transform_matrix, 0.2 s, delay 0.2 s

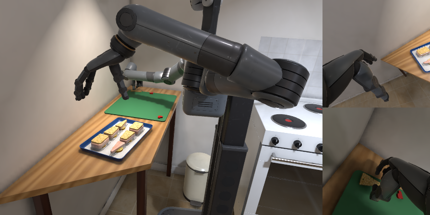R 479 -722 29, -1 0 -100, -33 -95 0, 17, tips 17 23 107, 26 70 109, 6 44 75, -13 40 67. L 360 365 385, -1 0 -100, -100 0 1, 96, tips 17 13 122, 29 -106 123, 6 -107 125, -18 -107 121. Base. Camera 159 932 603, 6 -92 -40, -100 -9 5
right matrix: 0.946 -0.325 -0.009 0.479 -0.325 -0.946 0.004 -0.722 -0.010 0.000 -1.000 0.029; gripper: 0.017; thumb: 0.017 0.023 0.107; index: 0.026 0.070 0.109; middle: 0.006 0.044 0.075; ring: -0.013 0.040 0.067
left matrix: -0.001 -1.000 -0.007 0.360 -1.000 0.001 0.003 0.365 -0.003 0.007 -1.000 0.385; gripper: 0.096; thumb: 0.017 0.013 0.122; index: 0.029 -0.106 0.123; middle: 0.006 -0.107 0.125; ring: -0.018 -0.107 0.121
base: 0.000 0.000 0.000

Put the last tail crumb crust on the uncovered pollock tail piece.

right matrix: 0.946 -0.325 -0.010 0.479 -0.325 -0.946 0.004 -0.722 -0.010 -0.001 -1.000 0.006; index: 0.026 0.069 0.109; ring: -0.013 0.040 0.066
left matrix: 0.001 -1.000 -0.006 0.361 -1.000 -0.001 0.005 0.365 -0.005 0.006 -1.000 0.385
